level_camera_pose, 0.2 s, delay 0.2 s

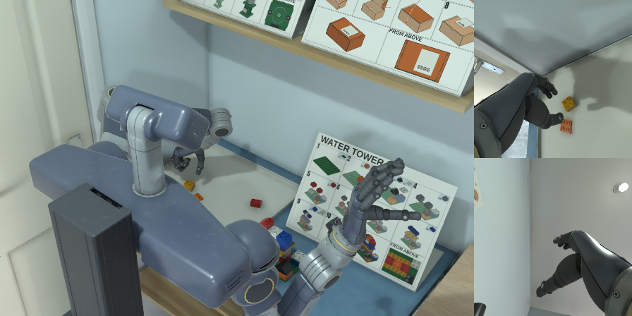R 316 699 883, 91 -42 -7, -40 -90 16, 96, tips 15 -12 123, 21 106 124, 4 106 125, -13 107 122, -28 104 102. L -142 1138 1545, 0 100 -1, 92 0 -40, 40, tips 15 -19 125, 23 -74 126, 6 -75 126, -9 -40 66, -21 -39 59. Base. Camera 1229, 0 58 82, 100 -1 0
R579675471591458493460410516096t500500500i500500500m500500500r500500500l500500500 L465784636500600499592500460040t500500500i500500500m500500500r500500500l500500500 B500500500

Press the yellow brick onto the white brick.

L463793639500600500594500467040
